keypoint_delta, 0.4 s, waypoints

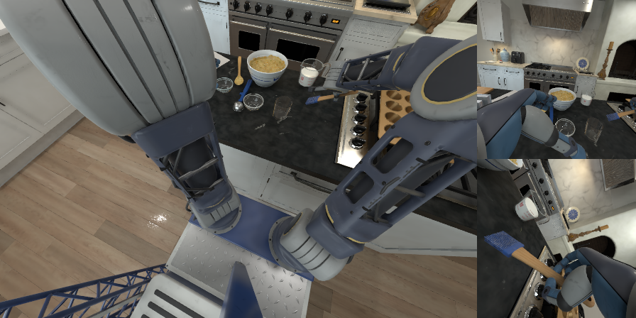R 407 448 535, 37 93 4, 47 -22 85, 6, tips 16 26 90, 15 50 92, 6 38 53, -9 36 47. L -71 311 479, 84 54 6, 1 10 -100, 81, tips 13 10 103, 18 -89 104, 3 -89 105, -11 -90 102. Camera 619, 0 88 48, 100 0 0

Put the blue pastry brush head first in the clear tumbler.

R417457532565467507545472503t501504498i501494497m500500500r500499501 L500500500500500500500500500
